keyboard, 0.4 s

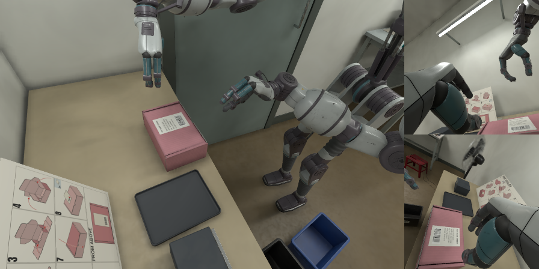R -120 437 630, 0 100 -2, 4 -3 -100, 45, tips 21 26 153, 30 91 155, 6 91 154. L 114 495 581, -80 45 -39, 27 86 44, 27, tips 21 -25 153, 22 -90 155, 9 -54 93. Base. Camera 1474, 5 75 66, 100 -7 0

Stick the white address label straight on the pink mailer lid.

esc
